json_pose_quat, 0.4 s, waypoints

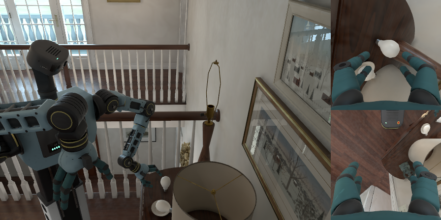R 492 -128 1475, 0 0 -100, 0 100 0, 112, tips 19 -66 131, 19 66 131, -19 66 131, -19 -66 131. L 208 405 899, 41 57 -71, 18 72 68, 67, tips 19 42 131, 19 -42 131, -19 -42 131, -19 42 131. Camera 951 -326 1973, -58 64 -51, 74 68 1
{"right": {"position": [0.492, -0.128, 1.475], "rotation": [0.000, -0.001, -1.000, 0.000], "gripper": 0.112, "thumb": [0.019, -0.066, 0.131], "index": [0.019, 0.066, 0.131], "middle": [-0.019, 0.066, 0.131], "ring": [-0.019, -0.066, 0.131]}, "left": {"position": [0.208, 0.405, 0.899], "rotation": [0.163, 0.159, 0.912, 0.342], "gripper": 0.067, "thumb": [0.019, 0.042, 0.131], "index": [0.019, -0.042, 0.131], "middle": [-0.019, -0.042, 0.131], "ring": [-0.019, 0.042, 0.131]}}

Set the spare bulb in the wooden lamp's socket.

{"right": {"position": [0.492, -0.127, 1.475]}, "left": {"position": [0.198, 0.413, 0.899], "rotation": [0.131, 0.287, 0.864, 0.393], "gripper": 0.068, "ring": [-0.019, 0.043, 0.131]}}
